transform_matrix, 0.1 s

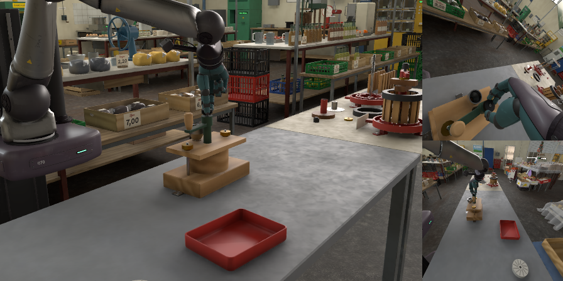R 427 305 205, 2 0 -100, -59 81 -1, 20, tips 15 28 124, 24 64 125, 6 62 125, -10 43 56, -22 42 51. Base. Camera 1155 -554 446, -62 74 -28, 77 64 -1
matrix: -0.810 -0.586 0.020 0.427 -0.586 0.810 -0.003 0.305 -0.014 -0.014 -1.000 0.205; gripper: 0.020; thumb: 0.015 0.028 0.124; index: 0.024 0.064 0.125; middle: 0.006 0.062 0.125; ring: -0.010 0.043 0.056; little: -0.022 0.042 0.051
base: 0.000 0.000 0.000

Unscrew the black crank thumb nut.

matrix: -0.311 -0.950 -0.001 0.424 -0.950 0.311 0.000 0.305 0.000 0.001 -1.000 0.205; gripper: 0.005; thumb: 0.018 0.054 0.115; index: 0.022 0.051 0.121; middle: 0.006 0.050 0.120; little: -0.021 0.042 0.052
